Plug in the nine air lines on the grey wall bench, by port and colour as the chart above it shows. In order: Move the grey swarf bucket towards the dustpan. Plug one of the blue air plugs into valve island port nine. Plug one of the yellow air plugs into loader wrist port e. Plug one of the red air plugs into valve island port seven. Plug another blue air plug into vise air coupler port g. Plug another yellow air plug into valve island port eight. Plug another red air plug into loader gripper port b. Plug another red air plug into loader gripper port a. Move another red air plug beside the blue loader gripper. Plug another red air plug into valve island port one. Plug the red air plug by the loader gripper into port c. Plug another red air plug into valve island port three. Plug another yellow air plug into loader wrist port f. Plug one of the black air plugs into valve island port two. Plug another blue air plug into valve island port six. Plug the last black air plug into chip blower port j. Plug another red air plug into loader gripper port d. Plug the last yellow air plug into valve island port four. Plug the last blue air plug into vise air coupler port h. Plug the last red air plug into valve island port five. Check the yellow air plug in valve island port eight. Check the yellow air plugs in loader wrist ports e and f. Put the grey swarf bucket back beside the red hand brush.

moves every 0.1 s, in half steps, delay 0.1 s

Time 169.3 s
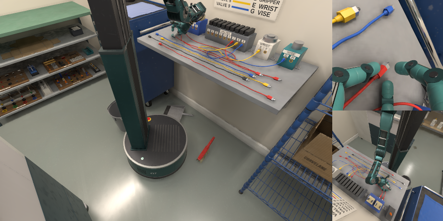C546 R512622562450560562549460577026t500478653i518511653m482510652e513566486

hold
hold
R497500497500510500500
R493504495500520500500
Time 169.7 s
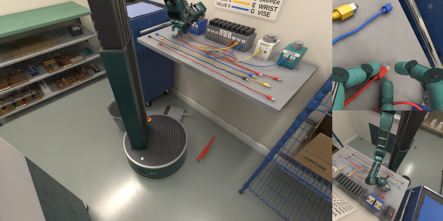C546 R512622563451560563550460577026t500478653i518511653m482510652e514566487

R492512492500520500500m499501501
R494518493500514500500
R497516497500508500500m499500500
hold
